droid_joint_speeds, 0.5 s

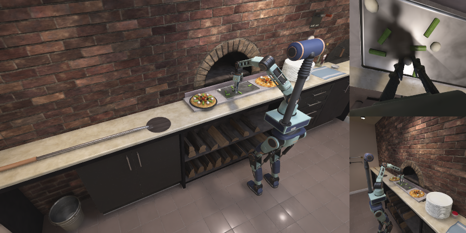R joints -54 39 -52 94 34 64 -38, 521 159 30, 0 -1 -100, 51 -86 0, 27. Torso joints 407. Base. Camera -863 1353 1030, 75 -28 -60, -38 -92 -5

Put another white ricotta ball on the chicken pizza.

[0.07, -0.21, -0.16, 0.03, -0.15, 0.16, -0.15, 0.82, 0.000, 0.000, 0.000, 0.000]
